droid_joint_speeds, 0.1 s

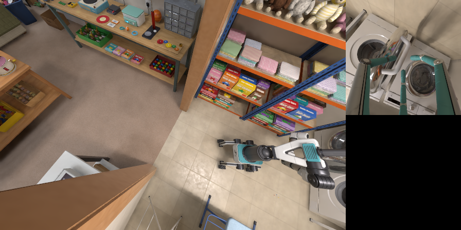R joints 51 -17 -61 71 -52 -92 -4, 728 122 468, 77 -39 -50, 46 89 0, 48, tips 0 -30 200, 26 15 200, -26 15 199. Torso joints 15. Base. Camera -1004 -171 1848, 1 37 -93, 99 10 5

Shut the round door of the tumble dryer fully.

[0.13, 0.07, 0.11, -0.24, 0.10, 0.24, 0.10, 0.73, 0.000, 0.000, 0.000, 0.000, 0.000, 0.000, 0.000, 0.000, 0.000, 0.000, 0.000, 0.000, 0.00]
